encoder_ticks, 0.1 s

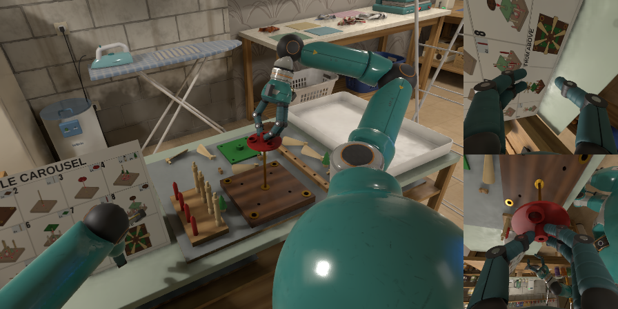R joints 118 126 -63 119 -42 87 45, 357 -334 232, 13 45 -88, -96 28 0, 13, tips 0 -16 145, 12 13 146, -12 15 147. L joints 126 73 -84 124 -113 62 -113, 565 94 122, 59 -26 -77, -72 27 -64, 45, tips 0 32 145, 12 -30 147, -12 -30 147. Torso joints 345. Base. Camera 37 359 671, 45 -71 -55, -87 -49 -8
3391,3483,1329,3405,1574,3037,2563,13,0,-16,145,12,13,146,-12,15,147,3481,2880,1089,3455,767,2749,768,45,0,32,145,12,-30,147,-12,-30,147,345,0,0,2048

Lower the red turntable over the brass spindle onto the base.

3368,3504,1292,3442,1561,2981,2532,0,0,-10,143,12,10,145,-12,9,144,3481,2880,1088,3455,767,2749,767,45,0,32,145,12,-31,147,-12,-31,147,345,0,0,2048
